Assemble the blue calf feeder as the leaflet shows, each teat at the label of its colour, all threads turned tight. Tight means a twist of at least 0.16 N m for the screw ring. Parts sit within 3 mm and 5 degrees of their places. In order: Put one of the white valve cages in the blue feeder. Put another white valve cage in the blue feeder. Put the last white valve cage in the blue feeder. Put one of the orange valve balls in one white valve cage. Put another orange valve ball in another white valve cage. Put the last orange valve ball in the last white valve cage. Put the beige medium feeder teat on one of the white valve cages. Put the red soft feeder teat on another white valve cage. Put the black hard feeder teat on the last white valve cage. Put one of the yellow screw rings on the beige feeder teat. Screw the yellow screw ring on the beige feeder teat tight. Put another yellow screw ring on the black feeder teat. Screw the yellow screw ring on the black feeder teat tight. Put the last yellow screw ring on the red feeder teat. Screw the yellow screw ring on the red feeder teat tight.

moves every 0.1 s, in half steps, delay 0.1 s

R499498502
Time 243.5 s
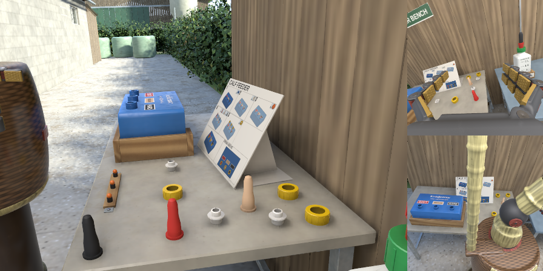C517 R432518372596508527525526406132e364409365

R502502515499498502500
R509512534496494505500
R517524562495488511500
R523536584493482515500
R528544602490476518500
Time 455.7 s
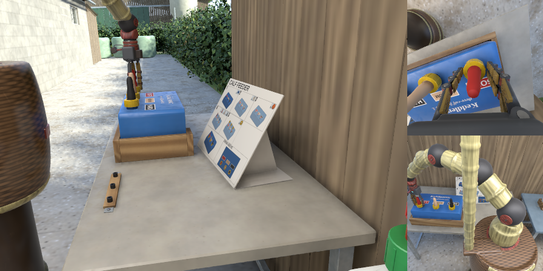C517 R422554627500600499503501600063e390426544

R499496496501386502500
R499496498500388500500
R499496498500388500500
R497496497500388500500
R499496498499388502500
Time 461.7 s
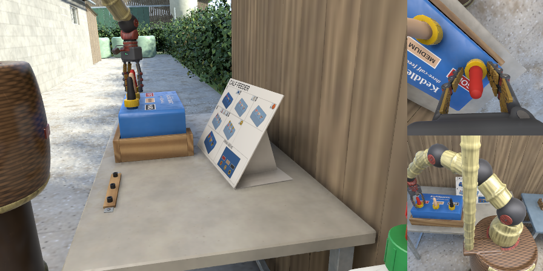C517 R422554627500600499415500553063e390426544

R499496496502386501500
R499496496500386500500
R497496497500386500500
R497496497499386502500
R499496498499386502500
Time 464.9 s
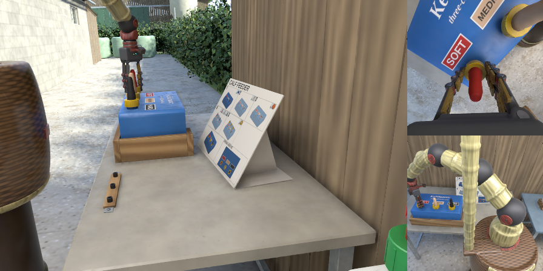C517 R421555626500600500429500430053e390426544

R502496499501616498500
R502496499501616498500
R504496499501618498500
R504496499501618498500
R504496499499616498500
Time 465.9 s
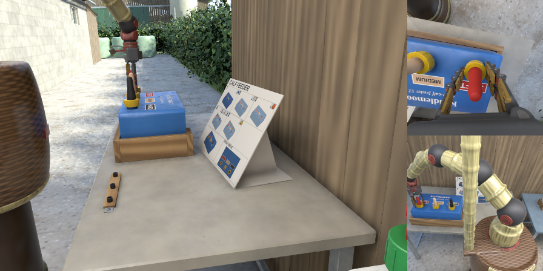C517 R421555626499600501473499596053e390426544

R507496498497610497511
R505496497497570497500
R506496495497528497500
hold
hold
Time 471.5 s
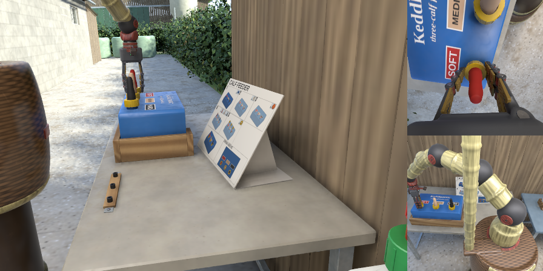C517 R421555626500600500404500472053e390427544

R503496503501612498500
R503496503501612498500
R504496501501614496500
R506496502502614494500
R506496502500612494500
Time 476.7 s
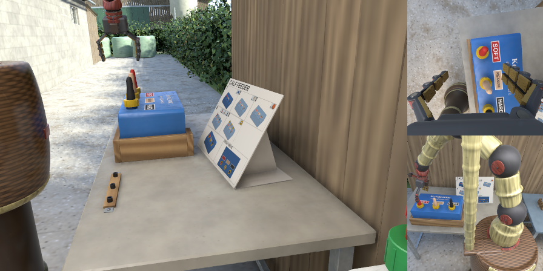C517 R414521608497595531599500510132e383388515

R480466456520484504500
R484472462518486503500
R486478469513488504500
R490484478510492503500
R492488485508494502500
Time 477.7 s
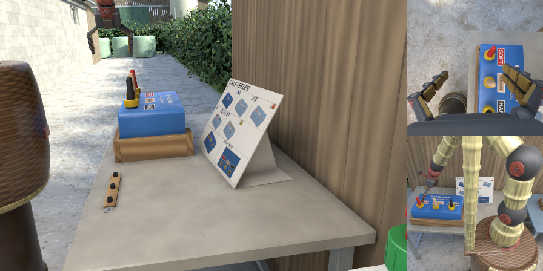C517 R409514598489588547597499524132e380381497

R497496495
hold
hold
hold
hold
hold
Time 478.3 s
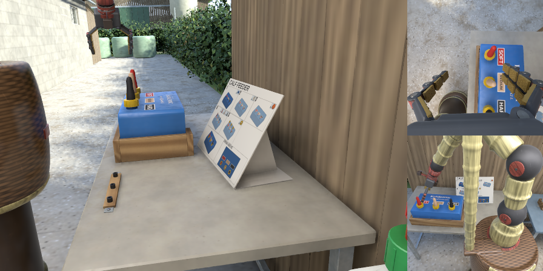C517 R409514598489588547597500524132e380381497

hold
hold
hold
hold
hold
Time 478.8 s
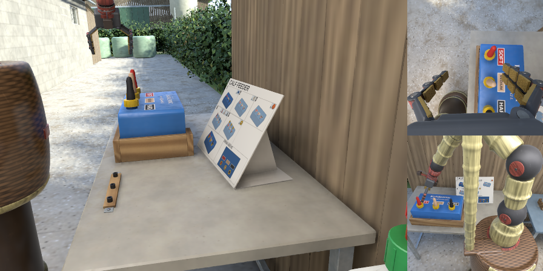C517 R409514598489588547597500524132e380381497

done
